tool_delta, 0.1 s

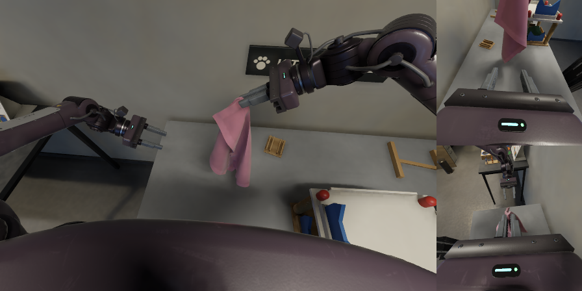R 67 323 330, -81 58 11, 13 0 99, 6. L -217 566 371, 89 46 -9, -10 0 -99, 50. Base. Camera 879, 0 85 52, 100 0 0

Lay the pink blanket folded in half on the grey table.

R500500500500500500501 L531502496500502500500 B500500500
